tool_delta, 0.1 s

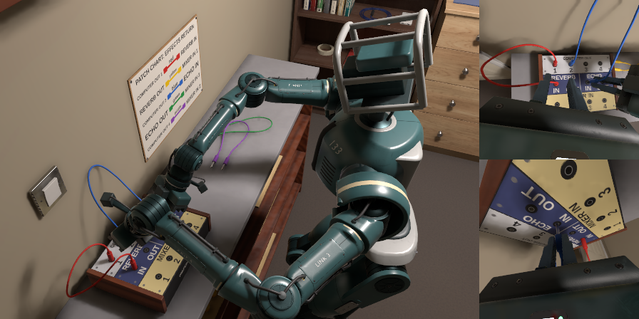R -236 958 756, -45 81 -36, 62 0 -79, 13. L -283 852 629, -48 82 33, 59 2 81, 32. Base. Camera 1078, 0 69 72, 100 1 0

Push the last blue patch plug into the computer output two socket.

R504500505500500500488 L500500500 B500500500
